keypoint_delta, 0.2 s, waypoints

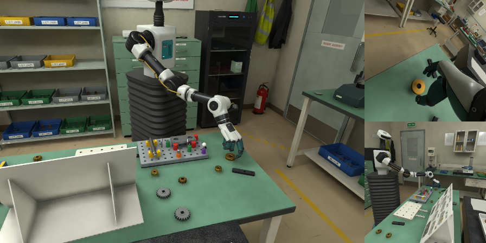R 241 583 873, 0 100 0, 58 0 -82, 63, tips 15 8 124, 24 86 125, 7 86 125, -10 40 66, -21 39 59. Base. Camera 624, 1 45 89, 100 -3 0

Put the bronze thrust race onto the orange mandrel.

R500520502506500491495500508t500505500i500495500m500495500r500500500l500500500 B500500500
